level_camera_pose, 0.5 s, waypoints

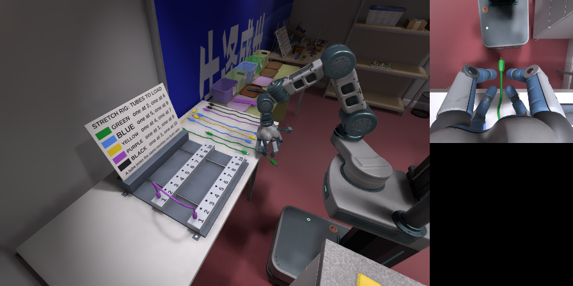R 282 677 716, 24 96 -13, -94 19 -28, 34, tips 0 -26 158, 27 0 158, 0 27 158, -26 0 157. Base. Camera 1515, 1 66 75, 100 -1 0
R571669429524596487406519472034t500500500i500500500m500500500r500500500 B500500500

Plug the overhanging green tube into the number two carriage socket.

R574681427524596487406519472034
